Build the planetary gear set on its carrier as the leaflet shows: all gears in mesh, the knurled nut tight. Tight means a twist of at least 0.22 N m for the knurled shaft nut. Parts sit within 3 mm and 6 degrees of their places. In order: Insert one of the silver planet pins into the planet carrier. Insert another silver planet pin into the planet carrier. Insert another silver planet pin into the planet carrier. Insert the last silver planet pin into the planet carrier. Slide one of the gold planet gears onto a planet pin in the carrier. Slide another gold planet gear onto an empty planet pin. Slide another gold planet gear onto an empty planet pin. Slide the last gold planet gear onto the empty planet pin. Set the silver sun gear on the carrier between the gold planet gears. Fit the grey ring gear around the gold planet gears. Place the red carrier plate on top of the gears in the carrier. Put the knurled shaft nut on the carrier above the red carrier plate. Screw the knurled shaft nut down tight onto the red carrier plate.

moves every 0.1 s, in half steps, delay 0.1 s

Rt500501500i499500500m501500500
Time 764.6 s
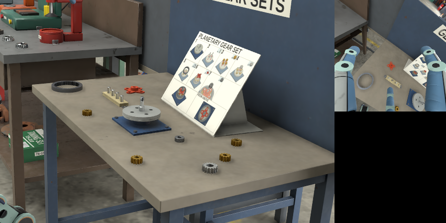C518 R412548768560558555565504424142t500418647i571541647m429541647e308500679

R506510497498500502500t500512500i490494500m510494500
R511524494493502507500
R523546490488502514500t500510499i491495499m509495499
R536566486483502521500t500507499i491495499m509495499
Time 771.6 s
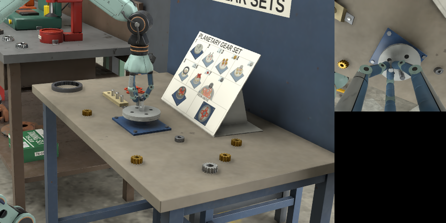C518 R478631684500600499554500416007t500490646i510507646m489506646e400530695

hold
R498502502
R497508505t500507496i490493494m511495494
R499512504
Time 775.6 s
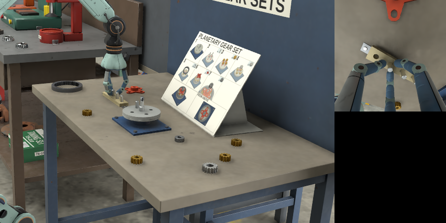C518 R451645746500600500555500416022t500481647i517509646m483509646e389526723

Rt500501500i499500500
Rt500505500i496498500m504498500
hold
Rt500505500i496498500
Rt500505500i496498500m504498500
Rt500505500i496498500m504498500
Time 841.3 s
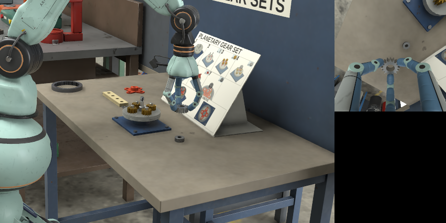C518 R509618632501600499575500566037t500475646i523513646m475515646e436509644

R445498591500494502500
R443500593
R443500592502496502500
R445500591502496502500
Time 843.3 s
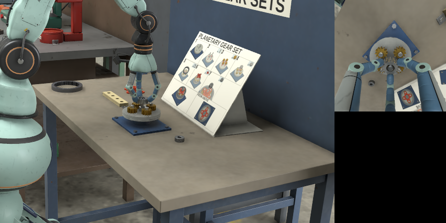C518 R481630676500600500570500571037t500475646i522513646m475515646e424505656

R498514500
R500512500
hold
Rt499507499
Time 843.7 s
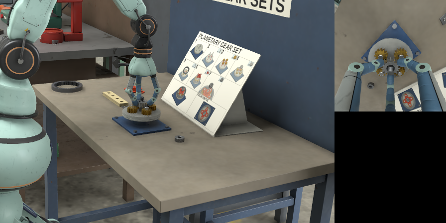C518 R480631676500600500570500571037t500476645i522514646m475515646e425505656

hold
hold
R500500500
R500494500
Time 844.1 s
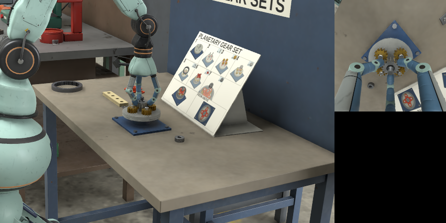C518 R481631676499600500570501571037t500475647i522513646m475515646e425505656

R500490500
R500486500t499508497i490495496m513493495
R500490500
hold
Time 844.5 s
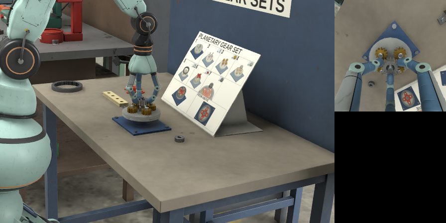C518 R481629676500600500570500571037t500475647i522513646m475515646e424504656

R500498500
hold
R500500500500502498500
R500502500500504498500
R500504500500504500500
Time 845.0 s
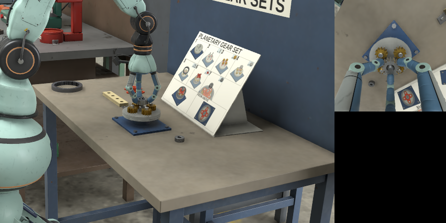C518 R481629676501600500571500570037t500475647i522513646m475515646e423504656

R500508500
R500510500500502500500
R500512500
R500512500
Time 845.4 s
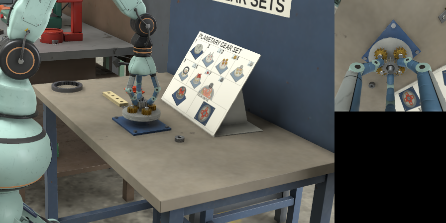C518 R481631676500600500572500569037t500476647i523513646m475516646e425505656

Rt499507497m511493496
hold
hold
hold
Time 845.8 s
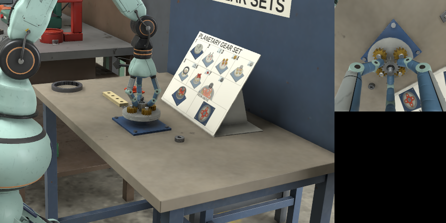C518 R481632676500600500572500569037t500475646i522514646m475516646e426505656

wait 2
Rt500504499i495498498m506496498
R500498500t500501500i499500500m501500500
R500494500t500498500i502501500m498501500
R500492500t500496500i504502500m497502500
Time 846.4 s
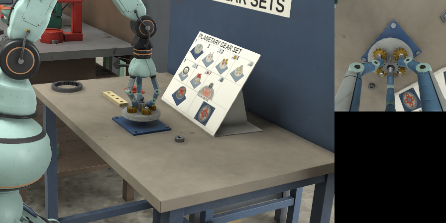C518 R481632676500600500572500569039t500475647i523514646m474516646e425505656

hold
Rt500496500m499500500
Rt500496500m501499500
hold
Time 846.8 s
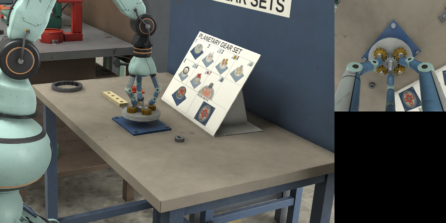C518 R481631676501600500572500569045t500472646i526516646m472518647e425505656

hold
R498480500t500494500i506503500m495502500
R495462507t500482500i516509500m485508500
R474454530t500471500i525514500m475514500
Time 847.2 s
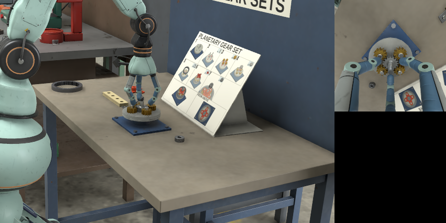C518 R480628677501600500572500569053t500465646i529518647m471518647e422504655

R454456557t500465500i531518500m469518500
R439470576500498500500t500471500i527515500m473515500
R432486583i518510499m482510499
R430496585500498502500i508504499
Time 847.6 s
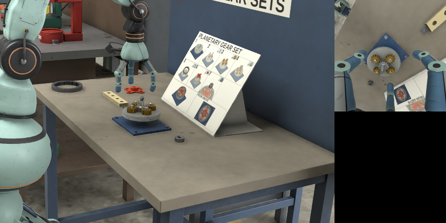C518 R472621687501600500572499569123t500430647i559535648m441535648e415501654

R430498587t500497499
R428500588502498502500t500498500
R426502588t500499500
R426502588502498502500
